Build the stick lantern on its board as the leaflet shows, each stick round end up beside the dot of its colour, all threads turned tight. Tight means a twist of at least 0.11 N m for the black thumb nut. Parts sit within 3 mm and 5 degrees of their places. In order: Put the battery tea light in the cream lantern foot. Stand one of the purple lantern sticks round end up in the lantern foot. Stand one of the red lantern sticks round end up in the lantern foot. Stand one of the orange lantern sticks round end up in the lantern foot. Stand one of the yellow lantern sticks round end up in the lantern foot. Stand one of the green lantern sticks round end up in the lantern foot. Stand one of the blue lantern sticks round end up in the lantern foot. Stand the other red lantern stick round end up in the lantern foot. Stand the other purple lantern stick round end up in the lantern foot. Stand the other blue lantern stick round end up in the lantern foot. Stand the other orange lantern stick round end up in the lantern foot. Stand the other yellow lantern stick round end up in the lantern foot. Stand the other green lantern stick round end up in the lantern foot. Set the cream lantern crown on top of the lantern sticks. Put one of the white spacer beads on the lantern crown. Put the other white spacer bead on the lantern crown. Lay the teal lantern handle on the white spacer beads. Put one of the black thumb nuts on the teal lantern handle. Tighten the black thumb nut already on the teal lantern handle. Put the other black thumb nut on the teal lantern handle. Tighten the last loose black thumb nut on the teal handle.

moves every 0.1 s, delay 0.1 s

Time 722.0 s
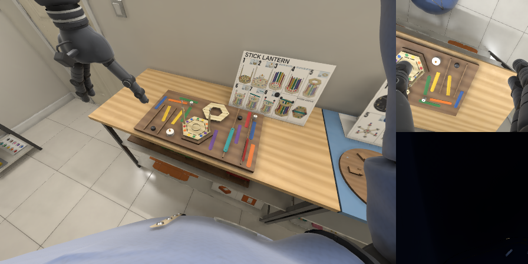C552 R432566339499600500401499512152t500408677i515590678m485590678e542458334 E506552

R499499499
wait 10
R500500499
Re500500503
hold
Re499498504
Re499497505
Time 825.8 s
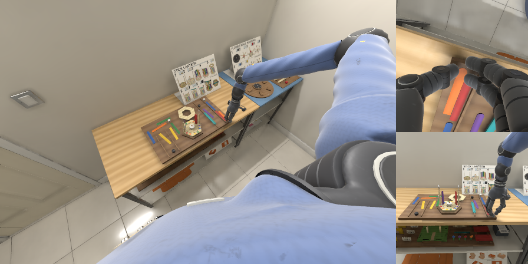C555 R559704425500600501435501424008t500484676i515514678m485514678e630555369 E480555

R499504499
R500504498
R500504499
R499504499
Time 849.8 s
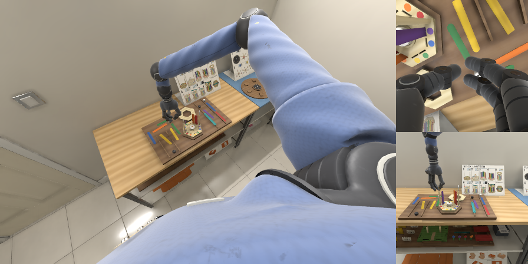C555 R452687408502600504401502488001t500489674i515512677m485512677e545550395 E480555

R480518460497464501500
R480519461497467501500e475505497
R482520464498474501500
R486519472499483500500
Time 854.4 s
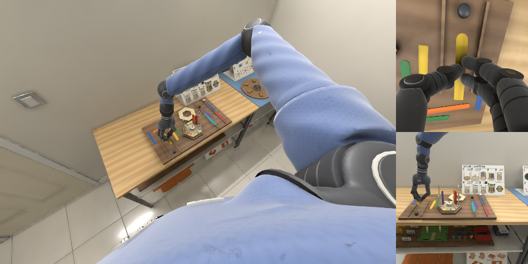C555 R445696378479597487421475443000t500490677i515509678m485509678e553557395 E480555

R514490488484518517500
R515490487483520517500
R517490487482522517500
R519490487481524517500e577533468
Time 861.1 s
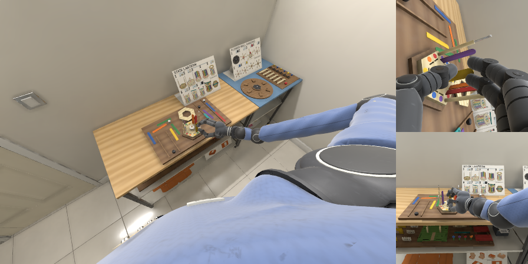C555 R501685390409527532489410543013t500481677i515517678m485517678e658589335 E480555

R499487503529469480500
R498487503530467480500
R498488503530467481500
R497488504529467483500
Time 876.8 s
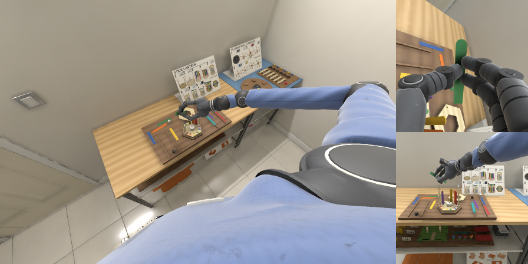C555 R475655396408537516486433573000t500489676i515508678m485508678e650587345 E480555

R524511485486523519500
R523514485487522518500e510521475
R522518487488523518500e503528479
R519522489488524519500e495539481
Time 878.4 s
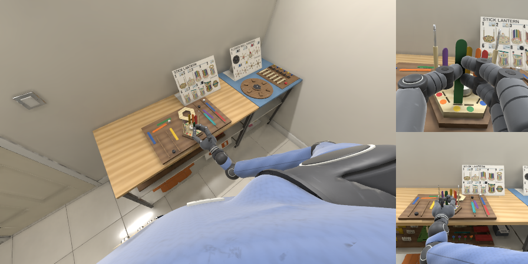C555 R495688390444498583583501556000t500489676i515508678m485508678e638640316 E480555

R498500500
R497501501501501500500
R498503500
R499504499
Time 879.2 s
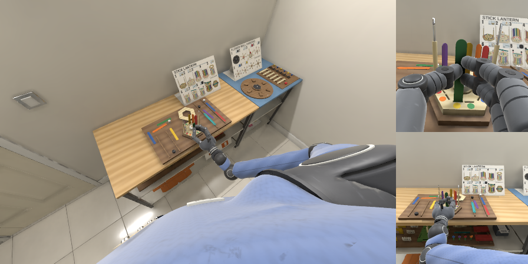C555 R495691390445497583583500555000t500489676i515508678m485508678e636642315 E480555

R499504499
R499505499
R500505499
R500504499
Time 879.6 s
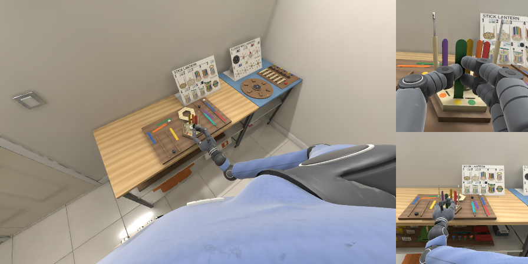C555 R494694390445497583583500555000t500489676i515508678m485508678e635643315 E480555

hold
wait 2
Rt500506498i500496498m500495498
Rt500501499i500501499m500501499
Rt500494500i500507500m500507500
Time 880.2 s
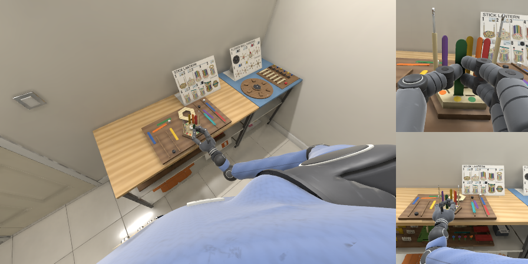C555 R495695391445497583583500555000t500489676i515508678m485508678e635644314 E480555

Rt500492500i500509500m500509500
Rt500492501
hold
Rt500499500
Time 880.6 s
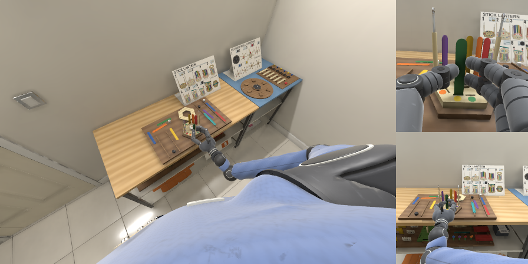C555 R495695390445497583583500555010t500483676i515516678m485516678e635644314 E480555

hold
R501496497
R503491493e507492503
R504487493500493496500e519478504
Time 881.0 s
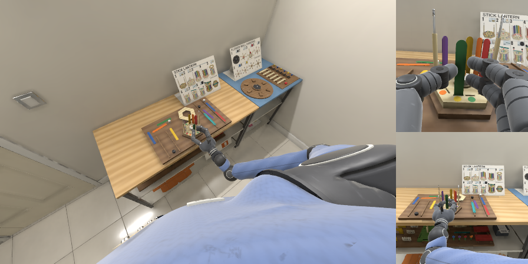C555 R495694390445497583583500555013t500482676i515517678m485517678e636643314 E480555

R504486495502483491500
R505486497503475487500
R504487499504471485500
R503488500505470483500
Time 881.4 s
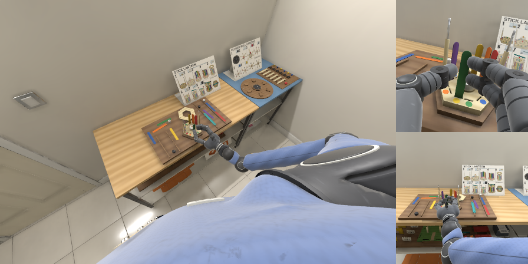C555 R496689388426505567566487574013t500482676i515517678m485517678e647627319 E480555

R502489500506471481500
R501489501507473481500
R500489501507474482500
R499489502508475481500e504458521
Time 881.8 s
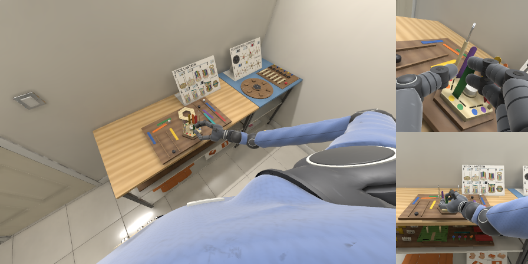C555 R496686387409522535526466590013t500482676i515517678m485517678e657602328 E480555

R498489503509476480500
R497488504510475479500
R497489503510476479500
R496489503511478479500
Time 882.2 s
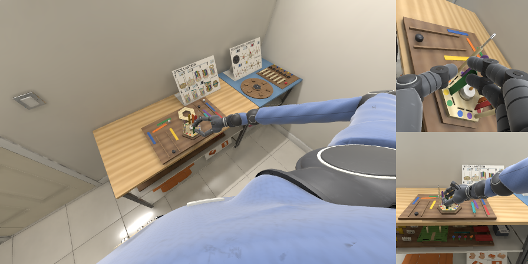C555 R495682388411545509484452586013t500482676i515517678m485517678e657588336 E480555

R495489503512478478500
R494489503512478476500
R493488503513479475500
R492488503514479474500e458483545
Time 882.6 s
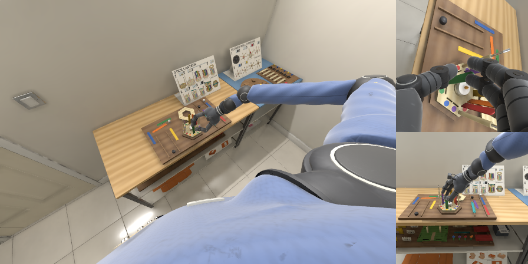C555 R494679389430571494444450566013t500482676i515517678m485517678e649581348 E480555

R492489502515478472500e447479551
R491489502516479470500e436479554
R491490502515482471500e430480551
R492491502514485472500e428482546
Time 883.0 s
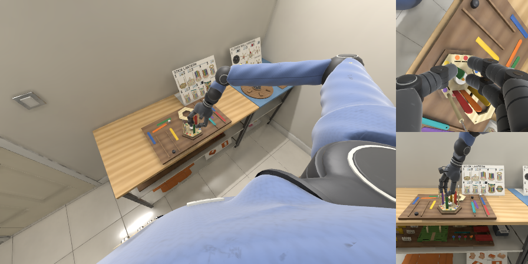C555 R492676390464593497412467534013t500482676i515517678m485517678e629574368 E480555

R493496502512487476500e430480539
R494508502509491483500e444482528
R496515501505496490500e462487517
R499515500e480494508
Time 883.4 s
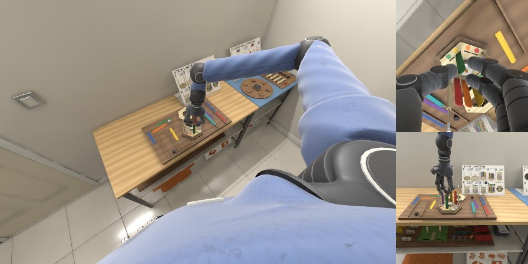C555 R491678391491599508402490516013t500482676i515517678m485517678e604566383 E480555

R500510499501499498500e490496504
hold
hold
hold
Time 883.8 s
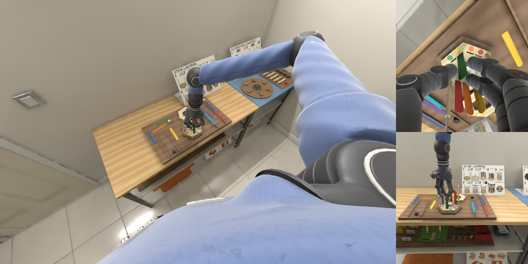C555 R490682391494599509401493515013t500482676i515517678m485517678e597563386 E480555

hold
hold
R499498499t500503500i500496500m500496500
Rt500504500
R499498499t500504500i500495500m500495500
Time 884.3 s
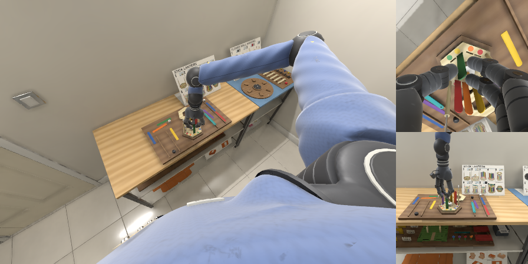C555 R490682391494599509401493515010t500483676i515516678m485516678e597563386 E480555

Rt500504500i500495500m500495500
Rt500504500i500495500m500495500
Rt500504500i500495500m500495500
R499497499t500504500i500496500m500496500
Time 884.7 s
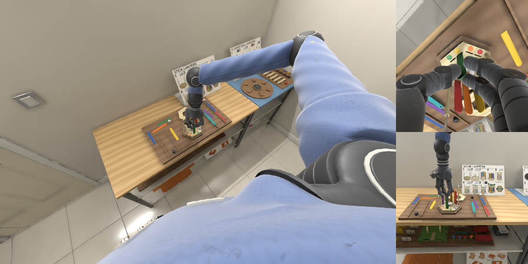C555 R490682391494599509401493515000t500488676i515510678m485510678e597563386 E480555

R499491499t500501500i500499500m500499500
R499482499t500505498i500496498m500496498
R496466503t500509496i500493497m500493497
R491456510t500511495i500492496m500491496e496472503
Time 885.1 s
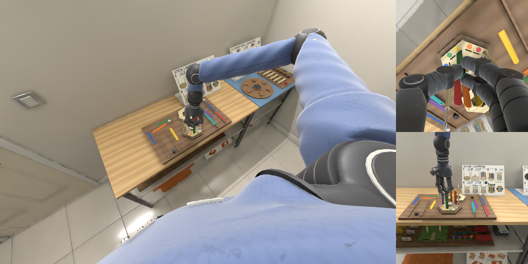C555 R490676391494599509401493515000t500491676i515507677m485507678e598561386 E480555

R481464524t500509496
R473484535e472476510
R475508533i500494498
R482523524
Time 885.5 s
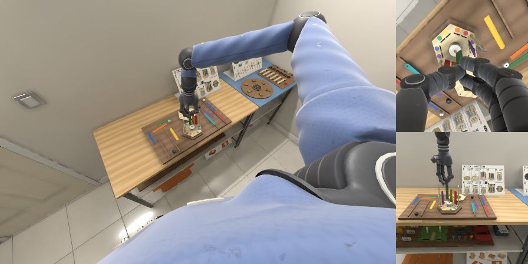C555 R481665404494599509401493515000t500493675i515505676m485506677e590550389 E480555

R491525512t500507497
R496517506
R498507501m500492497
R499501498
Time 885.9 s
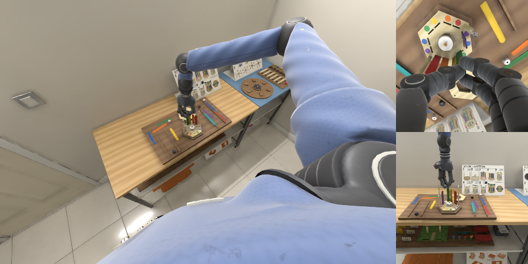C555 R478675409494600508401493515000t500493675i515504677m485506677e584555390 E480555

hold
Rt500508497
Rt500508496
hold
R499499500
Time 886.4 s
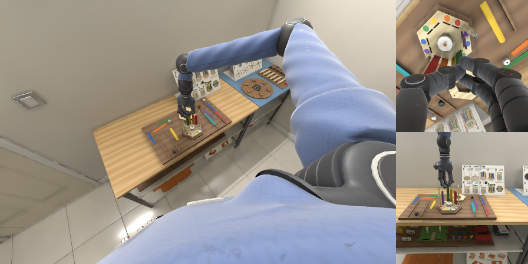C555 R478675409494599508401493515000t500493675i515504677m485506677e584555391 E480555

R497500501501497501500e500498500
R497502500502496501500m500492496e501499500
R498503499
R499503499
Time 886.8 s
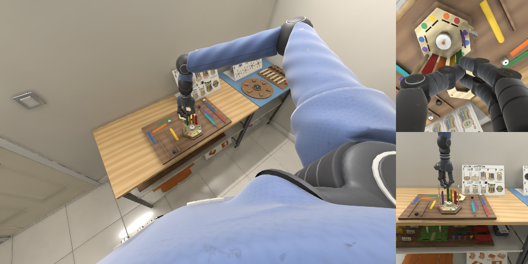C555 R477676410493599510401492511000t500493675i515504677m485506677e584554391 E480555

R499503500
R500505499
R500505498
R500504498
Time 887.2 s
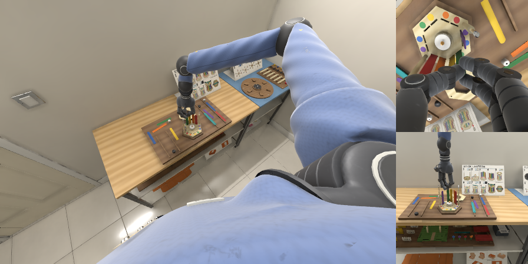C555 R477677410493599510401492511000t500493675i515504677m485506677e584555391 E480555

R499504498
R499504499
R500504499
R500503499
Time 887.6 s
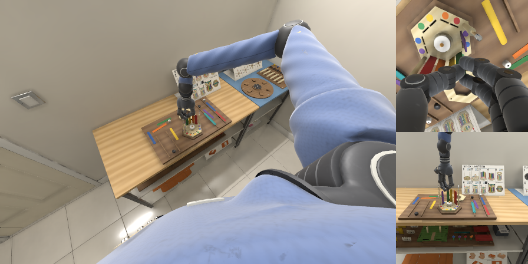C555 R477680410493599510401492511000t500493675i515504677m485506677e583557391 E480555

R500501499
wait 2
Rt500508497m500492497
Rt500504499i500497499m500496499
Rt500499500i500501500m500501500
Rt500498500i500502500m500502500
Rt500497500i500503500m500503500
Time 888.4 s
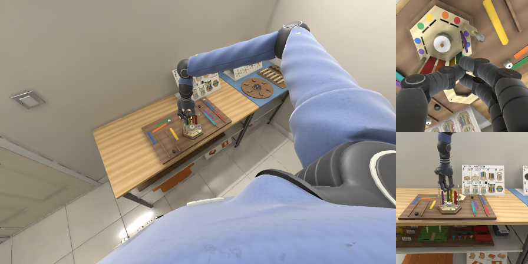C555 R477681410493599510401492511000t500493676i515505677m485506678e583557391 E480555

Rt500496500i500504500m500504500
R499499499t500492500i500508500m500507500
Ri500508500m500507500
Rt500495501i500506501
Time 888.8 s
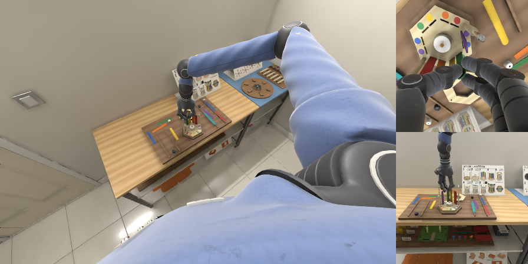C555 R477681410493599510401492511000t500488676i515509677m485511677e583558391 E480555

hold
Ri500502501
R499494498
R499486498
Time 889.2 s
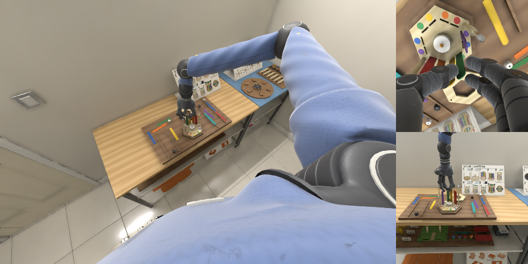C555 R477681410493599510401492511010t500483676i515515678m485516678e583558391 E480555

R506477504500497500500
R516471512500493499500
R527478520500484498500
R535492528500474497500e522486494
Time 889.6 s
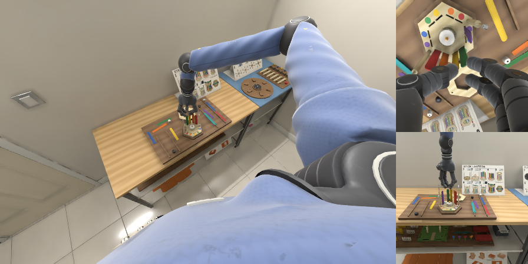C555 R481673412493599510400492506010t500483676i515516678m485516678e588553390 E480555

R539503531500468496500e520489494
R539507532500467496500t500499500i500501500m500501500e518494495
R539510530500467496500t500496500i500504500m500504500e515497495
R538511530500466497500
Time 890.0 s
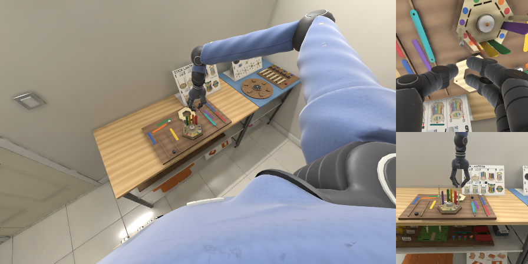C555 R497674426494600507407497462011t500483676i515516678m485516678e597549387 E480555

R538512530500466497500
R539514530501467497500
R538515530501467497500t500499500e502499499
R537518529500466497500e497498502
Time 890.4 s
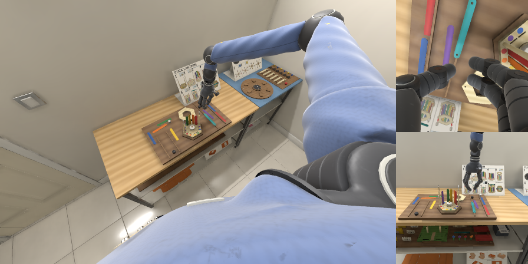C555 R514681439496600504438501422018t500479677i515520678m485520678e602548385 E480555

R534521528500466498500
R533525526500467498500
R529531521500471498500
R521534516500477498500e486524505
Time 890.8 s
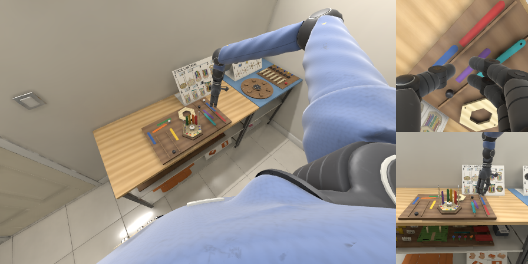C555 R530691452498600501484501401019t500478677i515520678m485520678e600548386 E480555

R511532509500485499500e490530502
R505526502e493525501
R501515499
R499504498502500500500
